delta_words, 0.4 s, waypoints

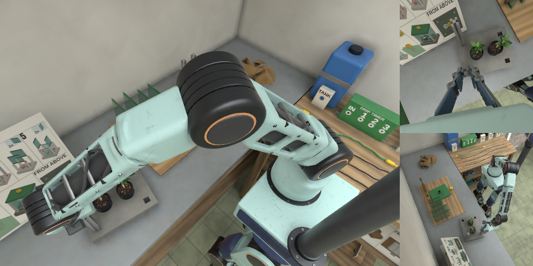R -291 682 239, -20 93 31, 83 -1 56, 19. Base. Camera 869, 5 78 62, 100 -6 0

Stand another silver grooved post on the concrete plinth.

R down 5 close 12 B500500500
